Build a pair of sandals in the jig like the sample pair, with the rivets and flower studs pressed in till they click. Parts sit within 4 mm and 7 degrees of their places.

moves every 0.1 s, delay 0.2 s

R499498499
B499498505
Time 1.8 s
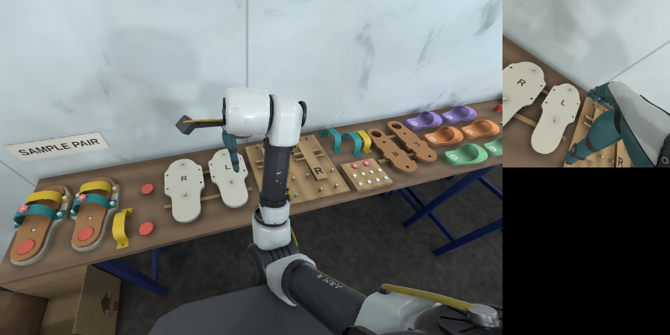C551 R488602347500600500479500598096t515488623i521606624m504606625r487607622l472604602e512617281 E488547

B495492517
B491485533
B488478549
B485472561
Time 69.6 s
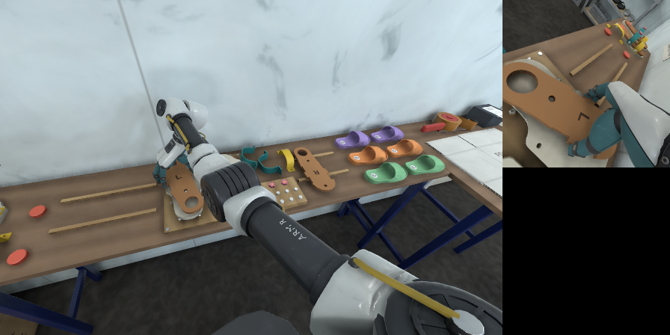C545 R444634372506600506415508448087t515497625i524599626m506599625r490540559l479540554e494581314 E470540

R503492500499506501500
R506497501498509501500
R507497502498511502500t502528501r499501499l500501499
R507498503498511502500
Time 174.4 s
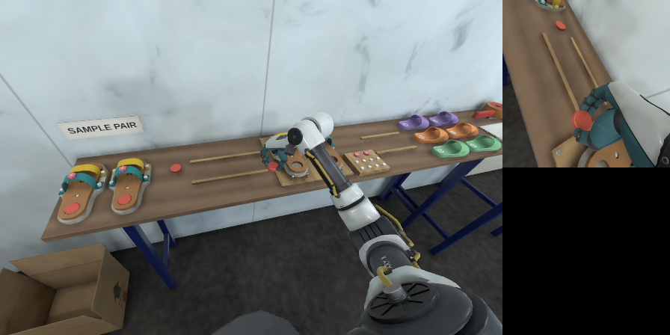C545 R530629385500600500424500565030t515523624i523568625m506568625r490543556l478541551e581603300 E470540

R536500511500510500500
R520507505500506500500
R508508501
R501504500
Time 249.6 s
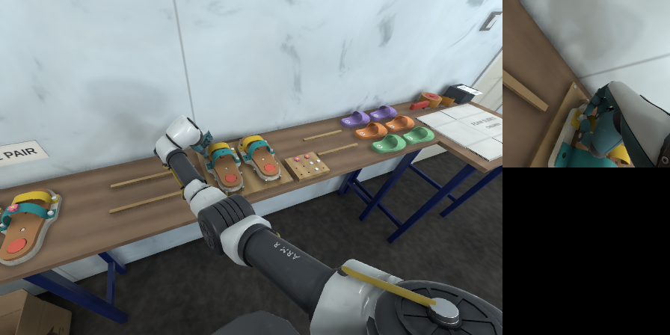C545 R463636403538591514466500594001t517535606i519557607m506544568r490541560l478540554e492595305 E470540

hold
hold
hold
Rt500501500
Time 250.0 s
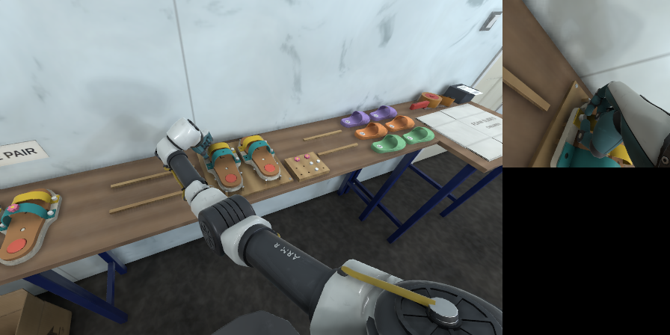C545 R463637403538591514466500594001t517535606i519557607m506544568r490541560l478540554e492595304 E470540

Rt500500499i500499500
Rt500498500i500502500
Rt500495500i499505500
Rt500494501i499507500m500500502r500500502l500500501
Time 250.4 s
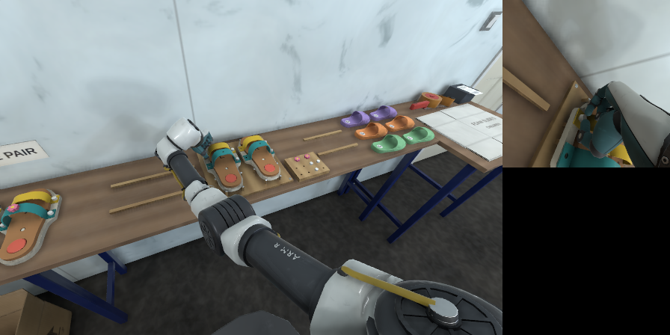C545 R463637403538591514466500594002t517534606i519558607m506544568r490541560l478540554e492595304 E470540

Rt500496500m500499503l501499502
Rt500499500m500499504r500500503l501499503
Rm500499503l501499503
R500497499i500501500m500500502r500500502
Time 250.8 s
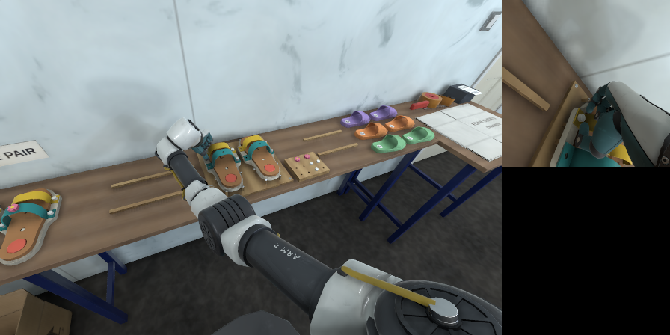C545 R463637403538591514466500594009t517529606i518564608m506543571r490541562l479539557e492595304 E470540

R499497501501500502500m500500502r500500502l500500502
R499496503502500506500
R499495506502500511500m500501502r500500502
R499495507502500512500r500499501l500500501
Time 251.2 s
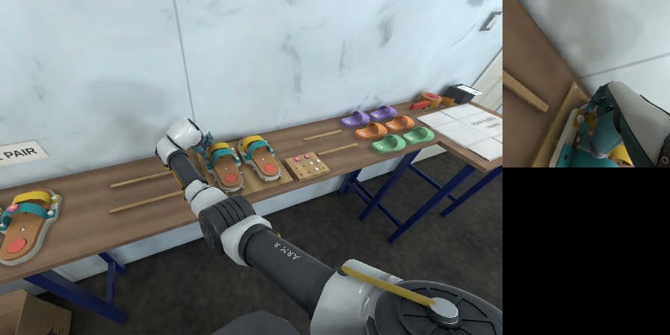C545 R463636404535593515466497594009t517530606i518565608m506543573r490541565l479539559e493596304 E470540

R499497506501500509500r500499501
R499501502501500505500
R499503500
R500505499
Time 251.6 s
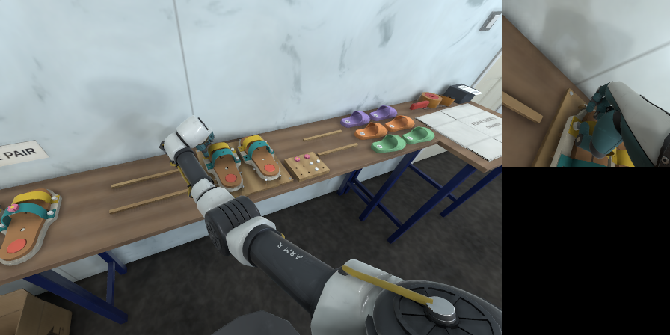C545 R462636407522596517467491594010t517530606i518565608m506544574r490540566l479539560e495597305 E470540

R501506499
R501508499t501499501
R501511498
R501513498t502497503
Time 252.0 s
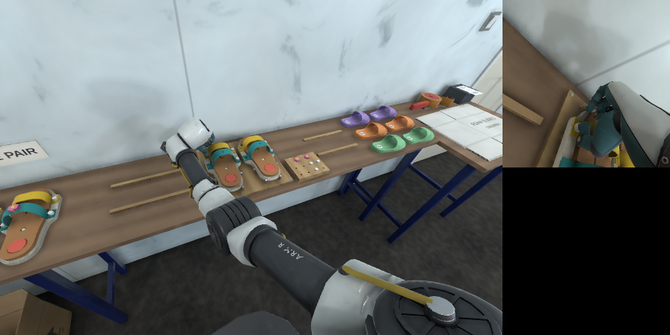C545 R462637408522596518467490594008t516531604i518565608m506544574r490540566l479539560e495597306 E470540

R502515498
R502516498
R502517497t503494505
R502517498t503493506
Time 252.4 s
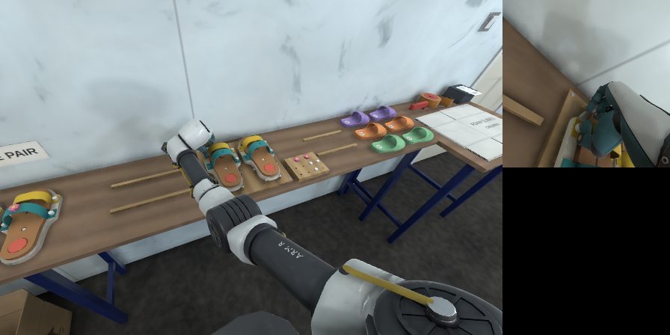C545 R462638409521596518467490594006t516533602i518565608m506544574r490540566l479539560e495597307 E470540

R502517498t504492507
Rt504492508
Rt504492508
Rt505491508
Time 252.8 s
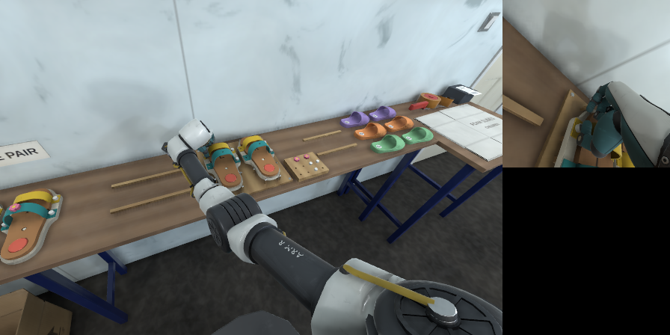C545 R462638410521596518467490594008t516532602i518565608m506544574r490540566l479539560e495596308 E470540

R502516496t505491509
R501507495t505490509
R500497494
R500493495t504489508
R500491496
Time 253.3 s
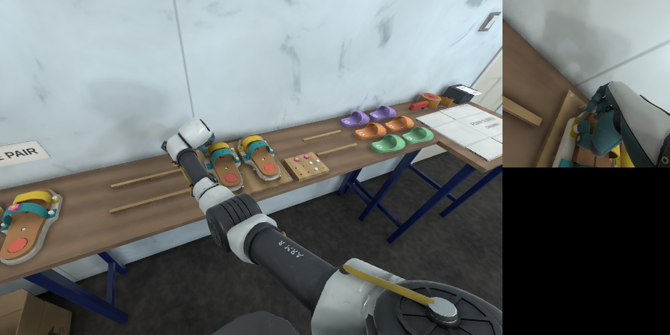C545 R462636408521596517467491594010t519529607i518565608m506544574r490540566l479539560e495597307 E470540

R500493496
R500495497t500498500
Rt497505496
Rt497507495
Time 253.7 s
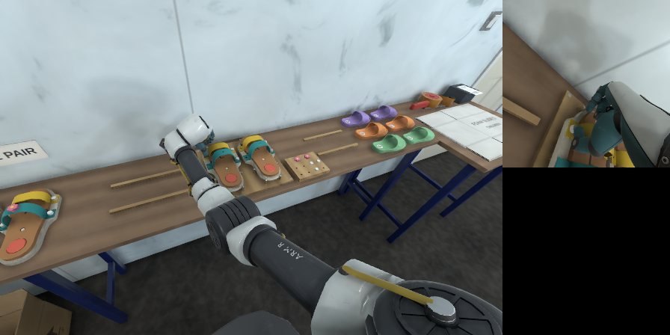C545 R462634407522596517467491594018t521521612i518565608m506544574r490540566l479539560e495597305 E470540

Rt497507495
R499500498
R499503496499501500500
R499506496
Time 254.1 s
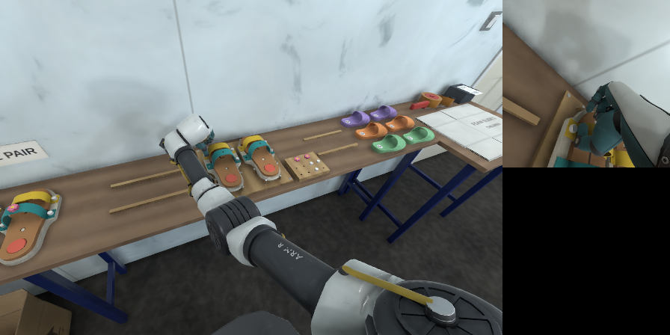C545 R462634407522596517467491594011t518529607i518565608m506544574r490540566l479539560e495597305 E470540

R500506498
R500505499
R501503500
R501505500
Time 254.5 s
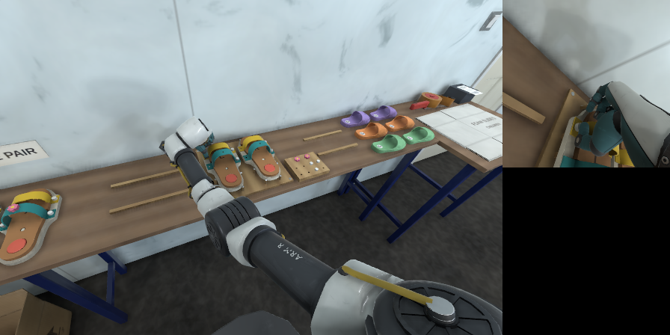C545 R462637407522596516468492594010t517529606i518565608m506544574r490540566l479539560e495597305 E470540

R501506500t500501500
R501507500
R501508500
R501509500t501499502
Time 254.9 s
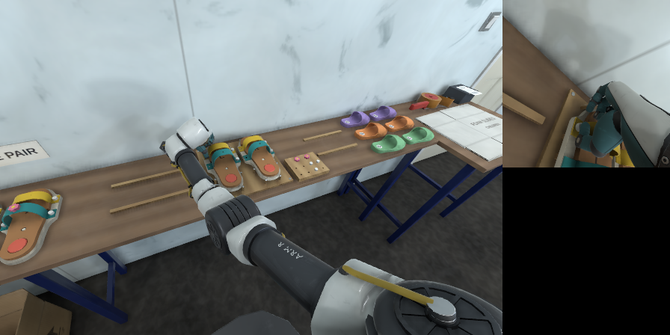C545 R462638408522596516468492594008t517531603i518565608m506544574r490540566l479539560e495597306 E470540

R502509499t502498504
R502511500
R502512500t502497505
R502514500t502496506
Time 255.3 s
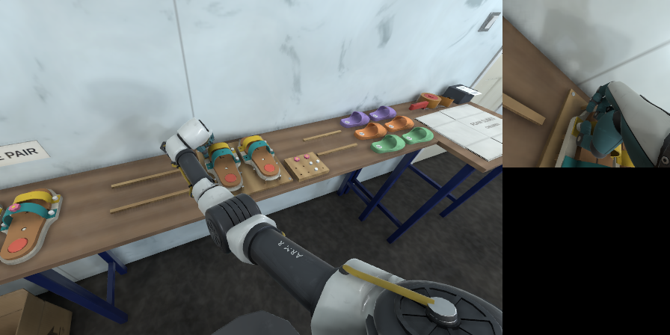C545 R461638408522596516468491594008t517532603i518565608m506544574r490540566l479539560e495596307 E470540

R502516500
R503517500t502495507
R503519500
R503520500t502494507
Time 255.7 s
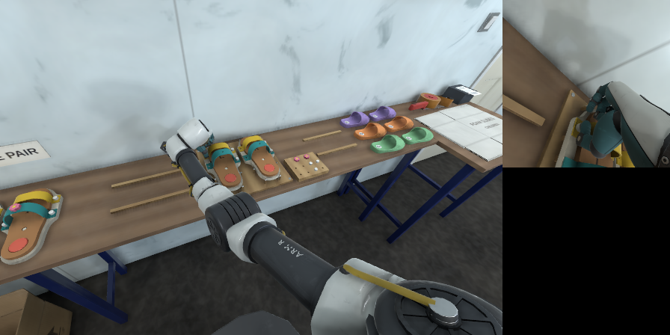C545 R461638409521596517468491594008t517532603i518565608m506544574r490540566l479539560e495596308 E470540

Rt502494507
hold
Rt503494507
Rt503494507
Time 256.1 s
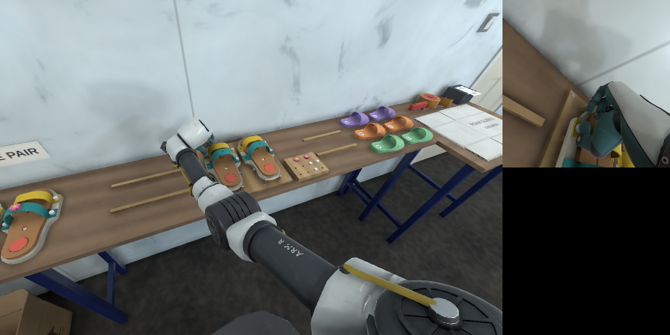C545 R461638410521596517468491594009t517531604i518565608m506544574r490540566l479539560e495595309 E470540

R504518499t503493507
R503509497
R502498494
R501492494
R500489495
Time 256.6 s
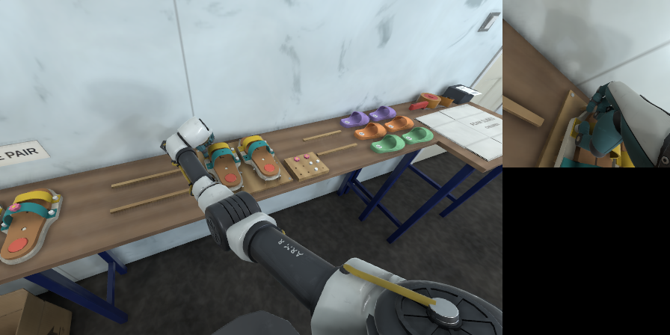C545 R462636407522596515468492594010t519529608i518565608m506544574r490540566l479539560e495596306 E470540

hold
R500494497t499501498
R500497498t498504496
Rt498505496
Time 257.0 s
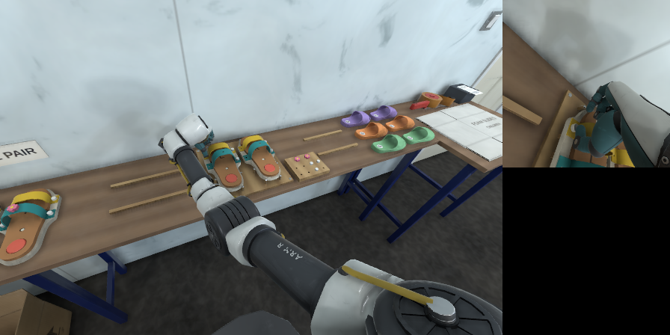C545 R462634406522596516468492594015t519524611i518565608m506544574r490540566l479539560e495597305 E470540

hold
R500492499
R500480499t500501499
R504469498t500498499i500502500
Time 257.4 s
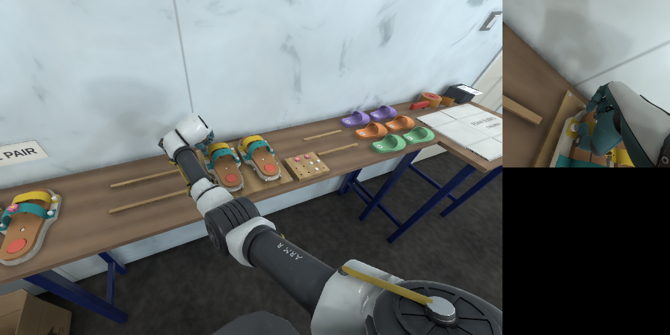C545 R462634406522596516468492594010t518529607i518565608m506544574r490540566l479539560e495597305 E470540

R512465497500502500500
R524469496499506498500
R536481495498513496500
R546491494497517496500
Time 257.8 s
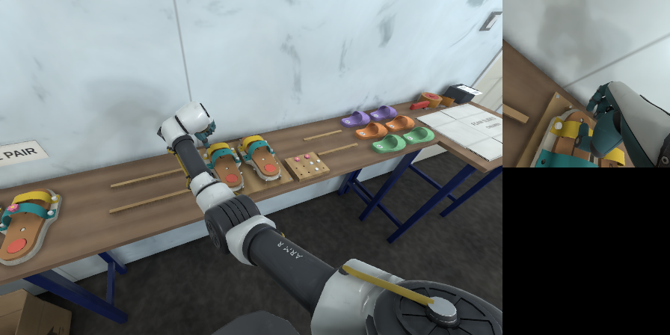C545 R469620406524596514473493596013t517527606i518567608m506544574r490540566l479539560e495597306 E470540

R554498494497519495500
R556502494497519495500
R557503493497519495500
R557503493497519495500
